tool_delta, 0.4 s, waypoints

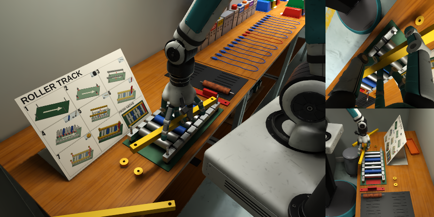R 47 531 600, 0 100 0, -66 0 75, 16, tips 0 -15 146, 89 -29 145, 9 14 145, -9 14 145, -89 -29 145. Base. Camera 662, -1 63 78, 100 1 0

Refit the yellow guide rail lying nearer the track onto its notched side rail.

R404503513500499478499t500534473i500500500m491473480r510471479l500500500 B500500500
